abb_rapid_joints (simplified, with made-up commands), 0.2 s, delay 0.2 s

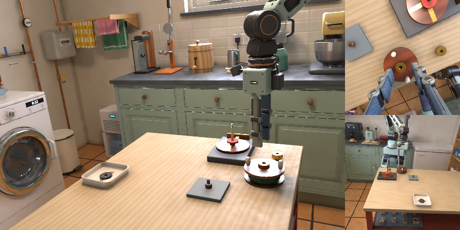R joints 13 31 52 108 -30 55 -130, 435 212 121, 1 0 -100, 4 -100 0, 42. Torso joints 326. Base. Camera 119 920 431, 63 -72 -30, -77 -63 -9
MoveAbsJ [12.8,31.2,51.7,108.4,-30.2,54.6,-129.7], v10, fine, tool0;
g_MoveTo 41.8;
Set_torso [326.2];
Set_base [0.0,0.0,0.0];

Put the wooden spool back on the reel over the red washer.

MoveAbsJ [10.3,33.1,49.8,110.8,-32.4,50.9,-126.4], v50, fine, tool0;
Set_base [0.0,-0.2,0.0];
